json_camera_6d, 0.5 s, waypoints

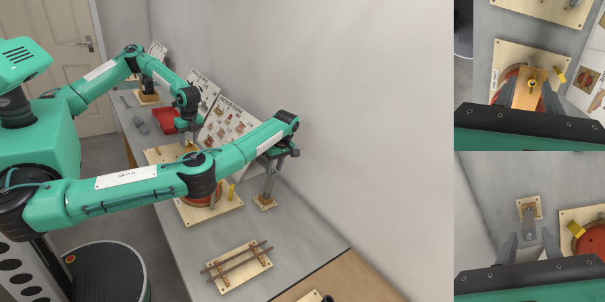R 182 71 916, -8 81 58, -87 24 -44, 42. L -161 -36 1001, -9 81 58, 83 -26 49, 44. Base. Camera 768, 8 -81 -58
{"right": {"position": [0.182, 0.071, 0.916], "rotation": [0.495, 0.539, -0.681, -0.865, 0.236, -0.442], "gripper": 0.042}, "left": {"position": [-0.161, -0.036, 1.001], "rotation": [-0.549, -0.527, 0.648, 0.831, -0.264, 0.489], "gripper": 0.044}, "base": [0.000, 0.000, 0.000]}

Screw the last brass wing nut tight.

{"right": {"position": [0.180, 0.081, 0.924], "rotation": [0.495, 0.539, -0.681, -0.865, 0.238, -0.441], "gripper": 0.042}, "left": {"position": [-0.186, -0.021, 0.978], "rotation": [-0.550, -0.521, 0.653, 0.831, -0.260, 0.492], "gripper": 0.044}, "base": [0.000, 0.000, 0.000]}
